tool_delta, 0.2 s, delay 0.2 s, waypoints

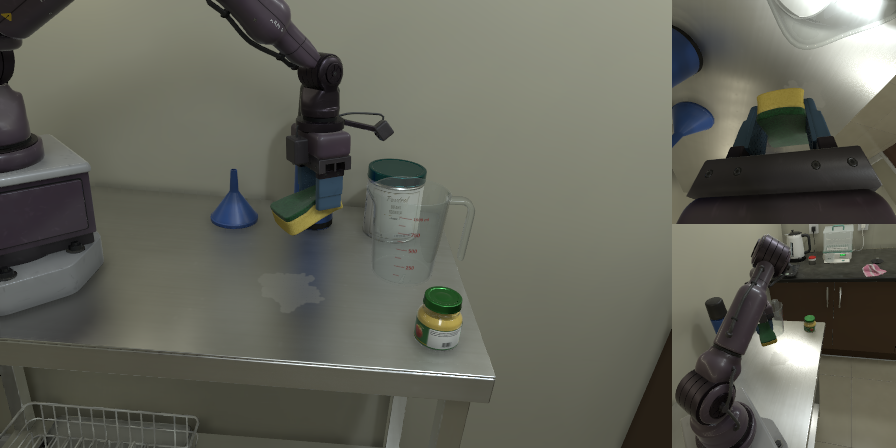R -4 299 732, 5 100 -3, 49 -5 -87, 46. Camera 1292, 3 43 90, 100 -7 0

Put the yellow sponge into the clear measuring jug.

R548523440496528516498
